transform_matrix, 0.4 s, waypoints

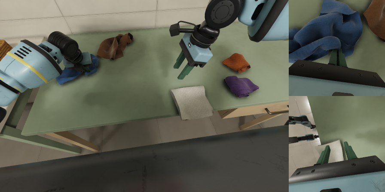R 482 -184 953, 1 25 -97, 100 1 1, 45. L 678 231 816, 32 2 -95, 10 -100 1, 4. Base. Head -8 58. Camera 187 -10 1281, 52 -7 -85, -14 -99 0
right matrix: -0.011 1.000 0.007 0.482 0.969 0.009 0.248 -0.184 0.248 0.010 -0.969 0.953; gripper: 0.045
left matrix: 0.943 0.097 0.319 0.678 0.096 -0.995 0.020 0.231 0.319 0.012 -0.948 0.816; gripper: 0.004
base: 0.000 0.000 0.000
head: -0.140 1.014

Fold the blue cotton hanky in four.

right matrix: -0.011 1.000 0.007 0.482 0.969 0.009 0.248 -0.184 0.248 0.009 -0.969 0.953
left matrix: 0.945 0.097 0.311 0.678 0.095 -0.995 0.021 0.231 0.312 0.010 -0.950 0.813; gripper: 0.000
head: -0.139 1.012
